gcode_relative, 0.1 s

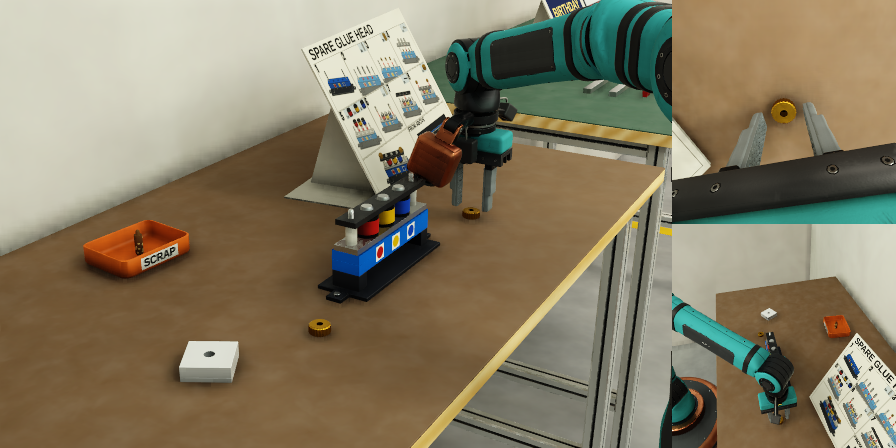R 435 -513 29, 0 0 -100, -97 24 0, 42. Camera 205 878 573, 29 -87 -39, -95 -31 -1

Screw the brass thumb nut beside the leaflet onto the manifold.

G91 G1 X-0.3 Y-0.5 Z-2.9
